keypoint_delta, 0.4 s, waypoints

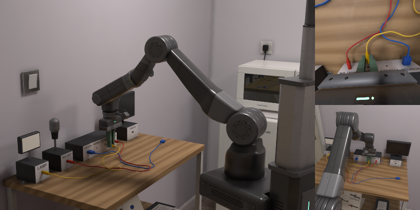R -201 624 1930, 0 100 0, -49 0 -87, 11. Base. Camera 667, 0 22 97, 100 -1 0

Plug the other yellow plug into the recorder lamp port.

R494500505495500491505500509
